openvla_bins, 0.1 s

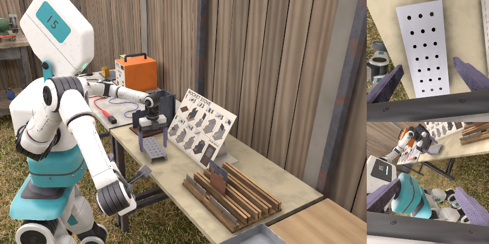R -185 163 1038, -12 -2 99, 45 89 7, 128. L -154 128 1831, -2 90 44, 92 -16 36, 116. Base. Camera 951, 2 -90 -44

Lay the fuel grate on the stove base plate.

128 128 128 128 128 128 255 128 133 131 128 129 129 152 128 128 128
